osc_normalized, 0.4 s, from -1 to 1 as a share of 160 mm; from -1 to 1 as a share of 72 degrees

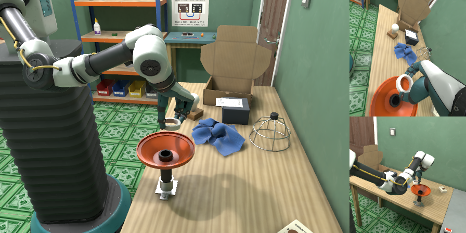R 517 -440 209, -10 -7 -99, 71 70 -12, 48, tips 15 14 124, 24 78 125, 6 77 125, -10 43 56, -22 42 51. Base. Camera 496 -1055 574, 4 87 -49, 100 -6 -1

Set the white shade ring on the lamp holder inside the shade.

[-0.099, -0.242, -0.223, 0.046, -0.064, 0.170, 0.30, -0.006, 0.001, -0.006, 0.000, 0.000, 0.000, -0.001, 0.007, 0.004, 0.000, 0.000, 0.000, 0.000, 0.000, 0.000, 0.000, 0.000, 0.000]
